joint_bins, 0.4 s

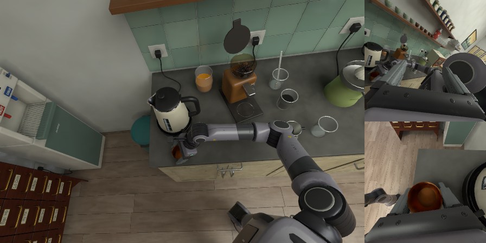R joints 44 40 -52 99 -113 66 -17, 501 -141 35, 29 48 -83, 87 -50 1, 67. L joints 71 36 -7 127 -65 70 36, 272 100 519, 6 -99 -9, -90 -9 43, 94. Torso joints 376. Camera 249 -74 866, 37 -22 -90, -73 -67 -14

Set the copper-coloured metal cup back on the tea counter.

127 127 127 126 127 126 127 254 128 128 128 128 128 128 128 255 128
